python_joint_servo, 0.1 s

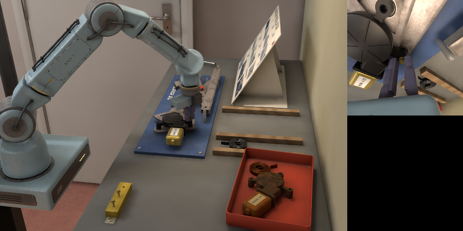R joints -25 41 8 92 -22 54 61, 541 285 53, 0 0 -100, 62 78 0, 12. Torso joints 571. Base. Camera 769 -1006 727, -19 87 -46, 98 20 -4
arm.servo_j([-0.439, 0.723, 0.146, 1.610, -0.384, 0.950, 1.060])
arm.gripper.move(0.012)
torso.move(0.571)
base.move(0.000, 0.000, 0.000)

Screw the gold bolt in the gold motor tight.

arm.servo_j([-0.347, 0.736, 0.293, 1.615, -0.518, 0.963, 0.661])
torso.move(0.572)
